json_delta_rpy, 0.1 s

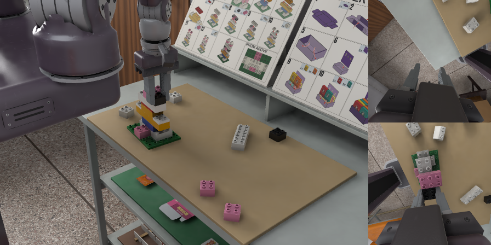R 347 25 136, 1 2 -100, 99 -11 1, 30. L 341 364 132, 0 0 -100, -71 -70 0, 48. Base. Camera -222 -811 639, 53 68 -50, 79 -62 -1

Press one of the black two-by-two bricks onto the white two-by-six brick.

{"right": {"position": {"x": -0.4, "y": -0.1, "z": 0.0}, "grip": 0.22}}
